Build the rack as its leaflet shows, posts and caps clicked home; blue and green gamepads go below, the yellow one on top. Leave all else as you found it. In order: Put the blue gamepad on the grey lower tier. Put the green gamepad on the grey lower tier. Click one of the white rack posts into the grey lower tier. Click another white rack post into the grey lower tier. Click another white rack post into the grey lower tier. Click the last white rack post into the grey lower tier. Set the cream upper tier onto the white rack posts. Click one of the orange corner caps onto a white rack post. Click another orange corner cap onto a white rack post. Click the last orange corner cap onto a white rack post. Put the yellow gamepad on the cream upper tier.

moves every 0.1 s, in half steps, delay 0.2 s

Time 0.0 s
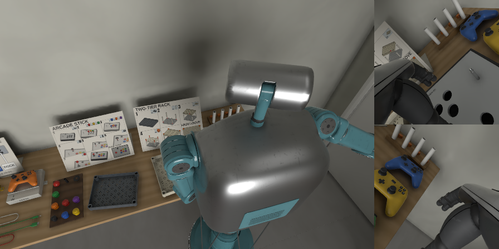C549 R634763453500600500475500597096t515488623i521606624m504606625e671681374 L544769422500600500525500403096t515512623i521394624m504394625e494719350

hold
R495490503t500506501i500494501m500494500 L492486510500498500500t500496501i500505501m500505500
R484476509500498500500t500511501i500489501m500488500 L482464527500496500500
R474462516500496500500t500511501i500488501m500488500 L471440545500492500500t500496501i500505501m500505500
R466448521500494500500t500512500i500489500m500488500 L460422558500488500500t500496501m500501500
R463440524500494500500t500512500i500489500m500488500 L455414564500488500500t500490502i500505501m500502500e490490559
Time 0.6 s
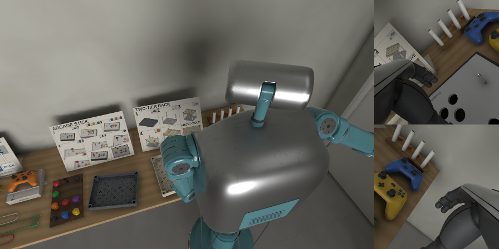C549 R632760454500600500474500597085t515496624i521596626m504597625e672680375 L541763426500600500527500404094t515508624i521399625m504398625e493719351

R460436526500494500500t500512500i500490500m500488500 L454412567500488500500t500497501i500501500m500501500e478484577
R458434527500492500500t500512500i500489500m500488500 L454412567500488500500t500494501i500503501m500503500e478478584
R457432526500492500500t500504500i500498500m500499500 L454410567498488501500t500504499i500498499m500501500e478470587
R457432526498492501500t501516498i500490499m500495499 L456410566498488501500e478462587
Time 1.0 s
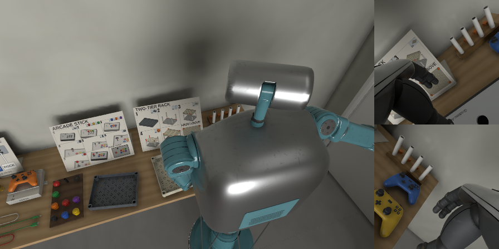C549 R624747460500600500470500595057t515511624i521583626m504582625e673677380 L532745439500600500535500406086t515502626i521403626m504400625e491717363

R457434526498494501500t500502500i500496500m500496500 L454410567500488500500e477456585
R458434527500494500500t500501500i500498500m500499500 L454412567500488500500e477450582
R457434526500492500500t500511498i500491498m500494499 L454412567500488500500e476442581
R457434526500492500500t500499500i500500499m500499500 L454410567500488500500e481438574
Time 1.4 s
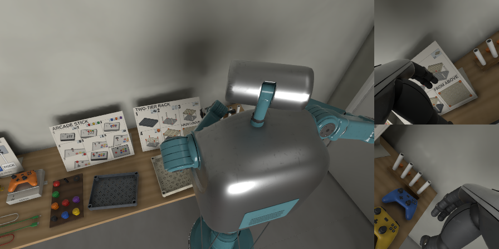C549 R615733465500600500465500594040t515520624i521575625m504577625e673674389 L522726453500600500543500410089t515505625i521401625m504401625e487709381

R457434526501492502500i500502500 L453410565501488502500e477430572
R458434527501494502500i500505501 L456410566501488502500e481428567
R458434527498494501500 L454412567500488500500e483420563
R458432527498492501500 L456412566500488500500e471406560
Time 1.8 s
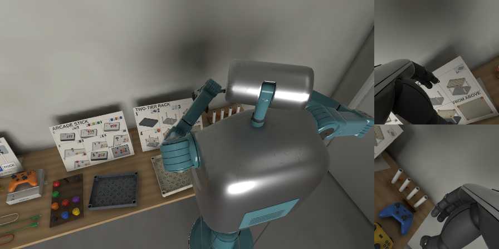C549 R604717471500600500460500591041t515519624i521575625m504575625e668676400 L511705469500600500552500415089t515506625i521401625m504401625e481692401

R458432527500492500500 L454410567500488500500e460388558
R457434526500494500500 L453410565502488499500e461380549
R457434526500494500500 L453410565502486499500e484390536
R458432527500492500500 L453410565502486499500e511400529
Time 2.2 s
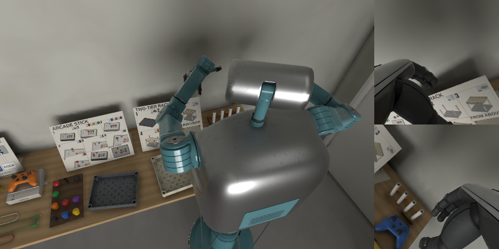C549 R595702477500600500455500589042t515518624i521575625m504576625e660678412 L502686483500600499560499420089t515506625i521401625m504401625e474669413

R458434524500492500500 L456410566500488500500e529400524
R465442523501494502500 L461420559501490502500
R471456518 L469434549503492500500
R478464513500496500500 L474444543503494500500
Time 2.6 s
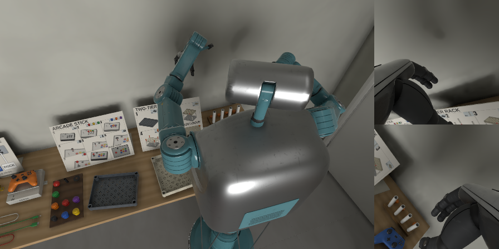C549 R588690482500600500451500587042t515518624i521575625m504576625e652677422 L493669496500600499566499425089t515506625i521401625m504401625e477652417

R481470511 L478452538503494500500
R485476510 L482464527501496502500
R490482507500498500500 L489482512502498503500
R492488503 Le523480494
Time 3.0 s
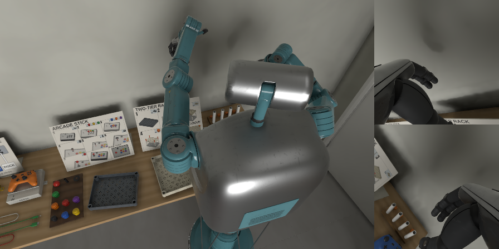C549 R583683485500600500449500586042t515518624i521575625m504576625e646674429 L487658504501600499570499429089t515506625i521401625m504401625e488633418

R494492502
R497498502
hold
hold
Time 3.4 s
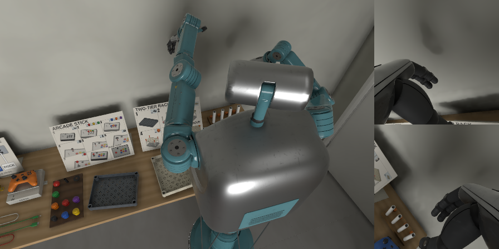C549 R581680485500600499448501585042t515518624i521575625m504576625e643673431 L486656505500600500571500429089t515506625i521401625m504401625e495625416

hold
hold
R500504500 L500504500
R500512500e502512499 L500512500e491518504
R500520500e500522500 L500522500e483536507
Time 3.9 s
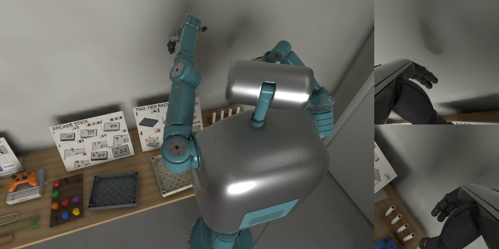C549 R581680485500600500448500585042t515518624i521575625m504576625e643673431 L486656505500600500571500429089t515506625i521401625m504401625e495625416

R500528500e501530502 L500530500e483548507
R500534503e501536502 L498536501e484554509
R500544500e501544502 L499546498e483562510
R500552500e502550499 L500552500e483570510
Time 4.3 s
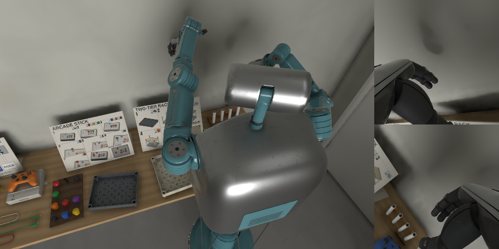C549 R581686486500600500448500585042t515518624i521575625m504576625e643679432 L486661505500600500571500429089t515506625i521401625m504401625e492635418

R500556500e503552498 L500556500e484572509
R501550502e503546500 L500550500e489562508
R500542500e502544503 L499544498e493554507
R500540500e501542504 L500540500e495552506
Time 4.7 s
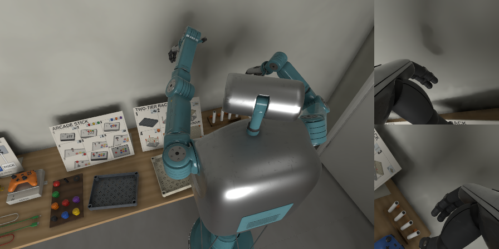C549 R581697486500600500448500585042t515518624i521575625m504576625e644690431 L486673505500600500571500429089t515506625i521401625m504401625e488650420

R500542500e502544503 L500544500e493554507
R500542500e502542503 L500542500497500500500e493552507
R500542500e501544504 L500544500e493552507
R500544500e501546504 L500544500500500500500e491556509
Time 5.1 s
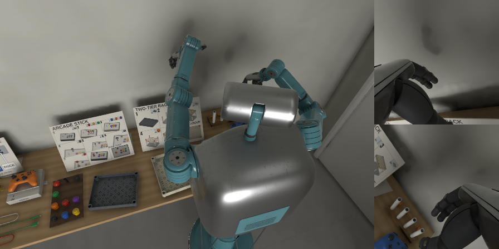C549 R581704486500600500448500585042t515518624i521575625m504576625e644697432 L486681505500600500571500429089t515506625i521401625m504401625e487659421

R500544500e501544504 L500544500e491558509
R500542500e502542506 L500540500e494554509
R500542500e502544506 L500542500e494554509
R500544500e502544506 L500546500e494558509
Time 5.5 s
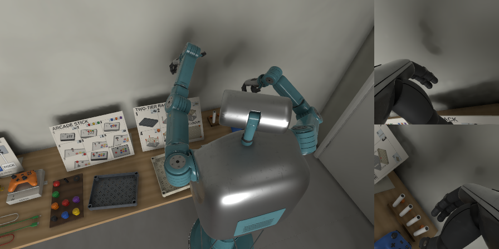C549 R581715486500600500448500585042t515518624i521575625m504576625e645708433 L486691505500600500571500429089t515506625i521401625m504401625e485673423

R498544501e502544506 L500544500e494556509
R498544501e502544506 L500544500e494554509
R500540500e502542506 L500540500e494552509
R503538500e503540508 L500538500e495550511
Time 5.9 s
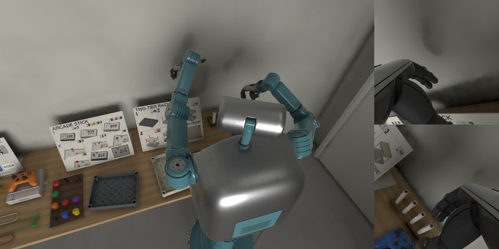C549 R581724486500600500448500585042t515518624i521575625m504576625e645718434 L486700505500600500571500429089t515506625i521401625m504401625e483686425

R501542502e503542508 L500542500e495554511
R500542500e503544508 L500544500e495556511
R499542498e502544506 L500544500e495556511
R500540500e503542508 L500540500e498552511
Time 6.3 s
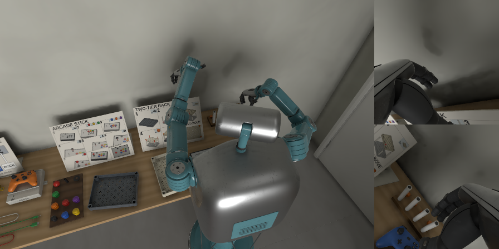C549 R582732486500600500448500585042t515518624i521575625m504576625e646725435 L486708505500600500571500429089t515506625i521401625m504401625e483694427

R500542500e503542508 L500540500e498554511
R500540500e503542508 L500542500e496556512
R500540500e503540508 L499540498e496554512
R500536500e504538509 L499536498e498552511
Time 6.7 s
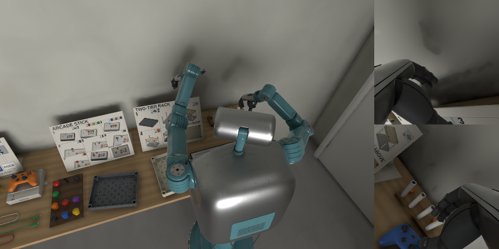C549 R581742486500600500448500585042t515518624i521575625m504576625e646736437 L486718505500600500571500429089t515506625i521401625m504401625e481709430

R500532500e502536510 L502530499e499548513
R500524500e502532513 L502524499e502540513
R500514497e501520509 L500514500e504526509
L500504497e505512504
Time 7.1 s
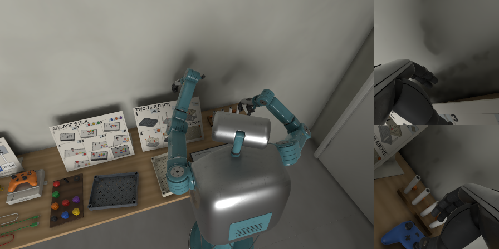C549 R581749486500600500448500585042t515518624i521575625m504576625e647744439 L486725505500600500571500429089t515506625i521401625m504401625e481720432

hold
R500502500500500500500
hold
L500504503
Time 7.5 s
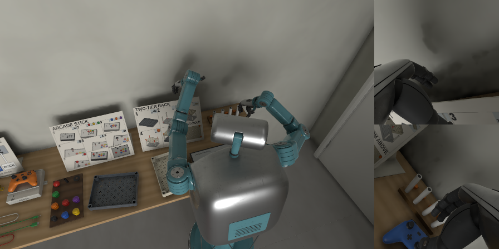C549 R582750485500600500448500585042t515518624i521575625m504576625e647744440 L486726504500600500571500429089t515506625i521401625m504401625e482721433

hold
B497495492
B492486478
B486477462
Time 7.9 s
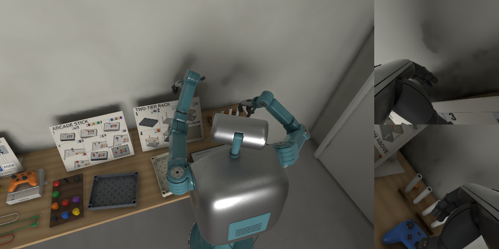C549 R581750485500600500448500585042t515518624i521575625m504576625e647744440 L486726505500600500571500429089t515506625i521401625m504401625e482721433

B480469448
B476463439
B474460435
B474460435
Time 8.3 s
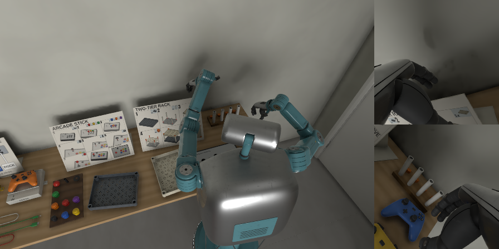C549 R611750476500600500460500592042t515518624i521575625m504576625e675745418 L519726508500600500561500421089t515506625i521401625m504401625e511721437

B476463439
B480469448
B485477461
B491487476
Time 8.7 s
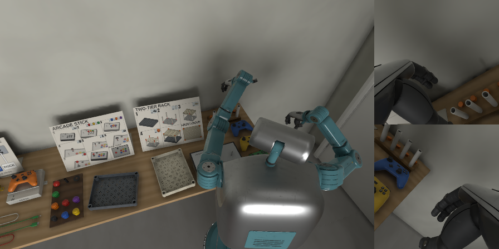C549 R650750456500600500476500597042t515518624i521575625m504576625e698745393 L565726504500600500546500411089t515506625i521401625m504401625e539721436

hold
hold
hold
hold
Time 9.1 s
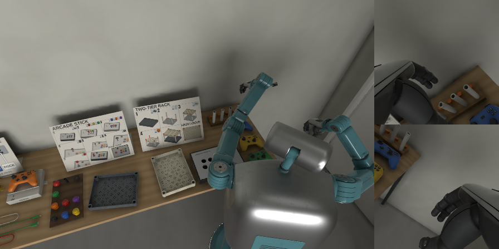C549 R666750445500600500484500599042t515518624i521575625m504576625e709745378 L585726499499600500539500408089t515506625i521401625m504401625e553721434

hold
hold
hold
L501526502e487516502
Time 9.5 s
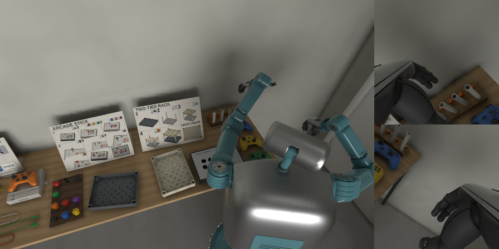C549 R665750446500600500484500599042t515518624i521575625m504576625e708745379 L584726499500600500539500408089t515506625i521401625m504401625e552721434

L501556502e473532504
L501584504e463546504
L501598504e458548503
L502608503e463552499
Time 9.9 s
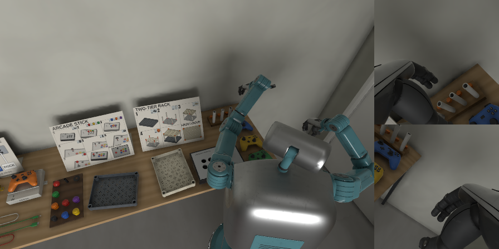C549 R665750446500600500484500599042t515518624i521575625m504576625e708744378 L584732500500600500539500408089t515506625i521401625m504401625e550724435

L502610503e477556492
L503610505e487558485
L502608506
L501606504
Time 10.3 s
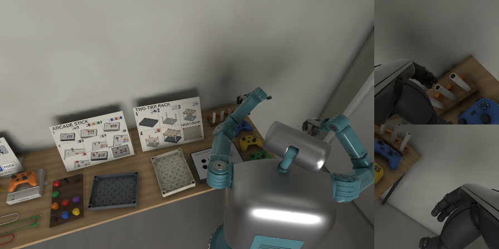C549 R665750446500600500484500599042t515518624i521575625m504576625e708745378 L585757501500600500539500408089t515506625i521401625m504401625e543738434

L502600503
L502580503
L501556502
L500528500
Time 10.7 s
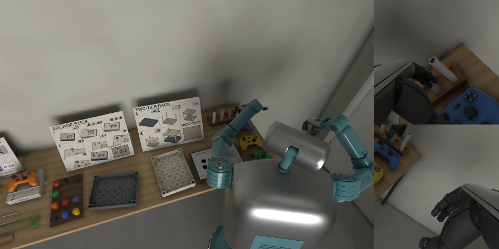C549 R665750446500600500484500599042t515518624i521575625m504576625e708745378 L585779501500600499539500408089t515506625i521401625m504401625e542748430

hold
hold
L500500500500498500500
hold
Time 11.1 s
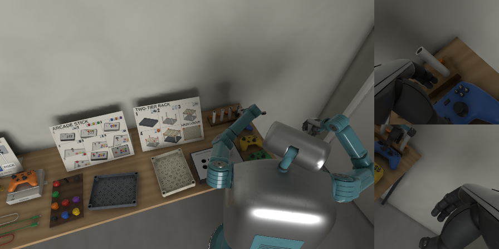C549 R665750446500600500484500599042t515518624i521575625m504576625e708745378 L585784502500600500539500408089t515506625i521401625m504401625e542749429

L498514501t500496500i500506500m500505500
L494538502
L494556502i500506500m500505500
L496558501t500497499i500506500m500505500
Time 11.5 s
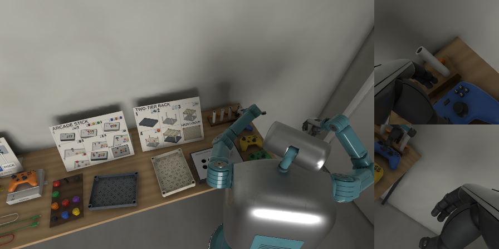C549 R665750446500600500484500599042t515518624i521575625m504576625e708745378 L585786502500600500540500408084t515503625i521405625m504404625e542750428

L500542500502500499500t500497499i500506500m500505500
L500520500t500496500i500506500m500505500
Lt500494500i500506500m500505500
L500500500t500494500i500506500m500505500
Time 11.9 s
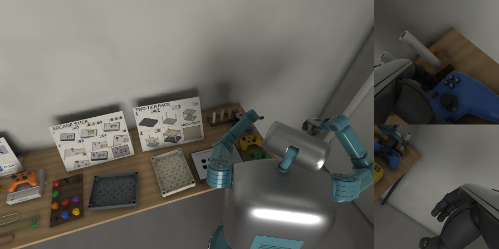C549 R665750446500600500484500599042t515518624i521575625m504576625e708745378 L584796502500600500540500408073t515499624i521412625m504410625e542754426

Lt500499500i500506500m500505500
Lt500501500i500501500m500505500
Lm500505500
Li500499500m500505500
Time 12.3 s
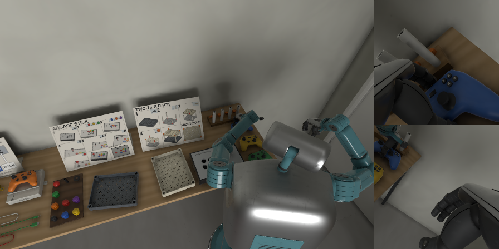C549 R665750446500600500484500599042t515518624i521575625m504576625e708745378 L584796502500600500540500408064t515496624i521417625m504416625e542754426

Lt500491501i500505500m500501500
Lt501477499i500513499m500505499
Lt502465496i499521497m500509498
Lt502464494i499523496m500512497
Lt502464494i499525496m500514497
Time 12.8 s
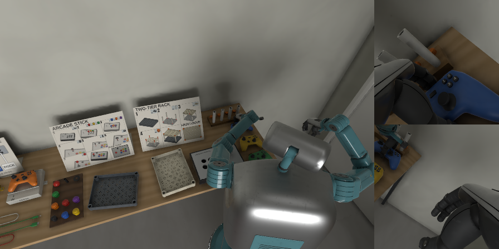C549 R665750446500600500484500599042t515518624i521575625m504576625e708745378 L584796502500600500540500408061t515495625i521418625m504418626e542754426

Li500525495
R492500499 L500486500
R476502497500498500500 L500462500
R457502494500496500500 L500430500e493474517
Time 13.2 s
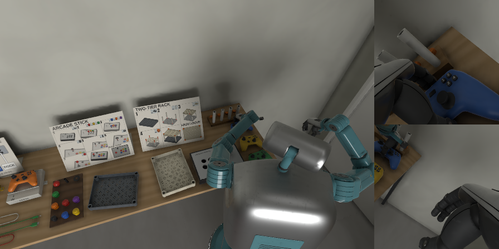C549 R664750446500600500484500599042t515518624i521575625m504576625e708745379 L584796502500600500540500408059t516492624i521418625m504418625e542754426

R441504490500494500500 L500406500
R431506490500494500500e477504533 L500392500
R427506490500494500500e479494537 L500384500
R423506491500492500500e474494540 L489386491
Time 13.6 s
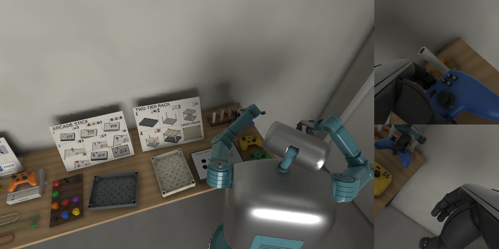C549 R653751444500600500480500598042t515518624i521575625m504576625e704746384 L584778502500600501540500408059t515493624i521418625m504418625e541747430

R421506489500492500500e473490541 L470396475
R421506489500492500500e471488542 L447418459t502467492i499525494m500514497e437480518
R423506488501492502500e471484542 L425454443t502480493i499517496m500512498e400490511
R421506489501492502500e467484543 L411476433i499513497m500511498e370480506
